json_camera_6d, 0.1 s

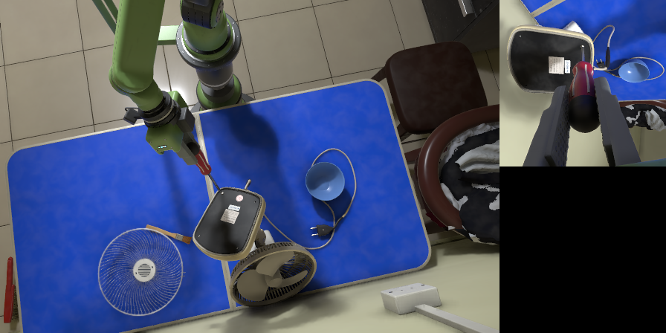R -114 -21 825, 33 54 78, 7 -83 55, 24. Camera 1193, 0 -19 -98
{"arm": {"position": [-0.114, -0.021, 0.825], "rotation": [-0.942, 0.129, 0.309, 0.067, -0.832, 0.550], "gripper": 0.024}}

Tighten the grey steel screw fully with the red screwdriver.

{"arm": {"position": [-0.114, -0.021, 0.825], "rotation": [-0.841, 0.541, -0.016, -0.432, -0.653, 0.621], "gripper": 0.000}}
